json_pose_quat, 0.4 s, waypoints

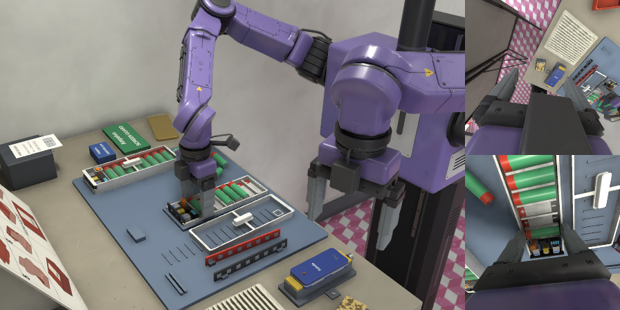R 488 -186 835, 0 0 -100, 4 100 0, 74. L 522 256 1067, 0 0 -100, 27 -96 0, 94. Base. Camera 990 600 1505, -52 -68 -51, -80 61 0
{"right": {"position": [0.488, -0.186, 0.835], "rotation": [0.001, -0.021, -1.000, 0.000], "gripper": 0.074}, "left": {"position": [0.522, 0.256, 1.067], "rotation": [0.000, 0.991, 0.137, -0.001], "gripper": 0.094}, "base": [0.000, 0.000, 0.000]}

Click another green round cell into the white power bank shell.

{"right": {"position": [0.488, -0.187, 0.848], "rotation": [-0.001, -0.021, -1.000, 0.002], "gripper": 0.031}, "base": [0.000, 0.000, 0.001]}
